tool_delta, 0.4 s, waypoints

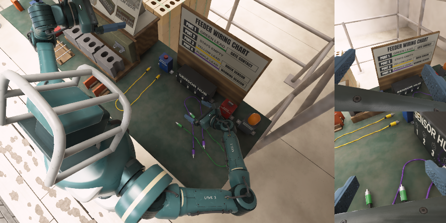R 144 955 429, -59 48 65, 76 4 65, 110. L -165 479 567, 87 23 44, 38 27 -88, 110. Base. Camera 1071, 0 92 40, 100 0 0

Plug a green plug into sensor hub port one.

R459504503498491498500 L500500500 B500500500
